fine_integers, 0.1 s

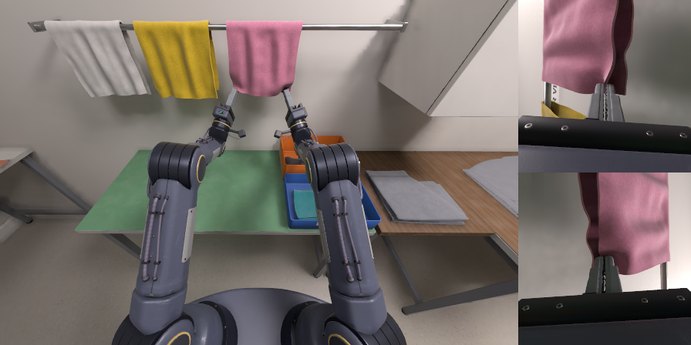R 748 -106 362, 70 32 63, -67 0 74, 2. L 745 98 366, 70 -33 63, 67 -1 -74, 3. Base. Head 0 45. Camera 55 0 623, 70 0 -71, 0 -100 0
74828,-10563,36163,4179,9023,15902,166,74518,9809,36626,-4086,9131,-16031,251,0,0,0,13,7863

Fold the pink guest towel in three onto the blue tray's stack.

74839,-10567,36145,4176,9015,15885,21,74522,9804,36618,-4092,9147,-16033,105,6,24,0,18,7863
